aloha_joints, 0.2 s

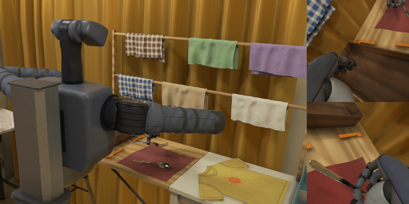R joints 78 40 -95 116 44 -62 62, 501 -65 67, 0 0 -100, 90 44 0, 0, tips 18 36 106, 19 53 107, 7 44 64, -10 42 58, -21 41 52. L joints 117 77 -120 119 95 -48 -3, 473 282 172, 0 0 -100, -75 66 0, 96, tips 15 12 123, 21 -106 124, 4 -106 125, -13 -107 122, -28 -104 102. Torso joints 662. Base. Camera -715 -689 680, 86 43 -28, 46 -89 4
[2.051, 1.350, -2.092, 2.069, 1.666, -0.831, -0.048, 1.00, 0.015, 0.012, 0.123, 0.021, -0.106, 0.124, 0.004, -0.106, 0.125, -0.013, -0.107, 0.122, -0.028, -0.104, 0.102, 1.360, 0.694, -1.655, 2.029, 0.767, -1.083, 1.077, 0.00, 0.018, 0.036, 0.106, 0.019, 0.053, 0.107, 0.007, 0.044, 0.064, -0.010, 0.042, 0.058, -0.021, 0.041, 0.052, 0.662, 0.000, 0.000, 0.000]

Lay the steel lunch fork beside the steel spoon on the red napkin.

[2.051, 1.350, -2.092, 2.069, 1.665, -0.831, -0.048, 1.00, 0.015, 0.012, 0.123, 0.021, -0.106, 0.124, 0.004, -0.106, 0.125, -0.013, -0.107, 0.122, -0.028, -0.104, 0.102, 1.321, 0.713, -1.645, 2.112, 0.676, -1.211, 1.251, 0.00, 0.018, 0.040, 0.104, 0.019, 0.050, 0.106, 0.007, 0.045, 0.064, -0.011, 0.043, 0.057, -0.021, 0.041, 0.052, 0.662, 0.000, 0.000, -0.001]
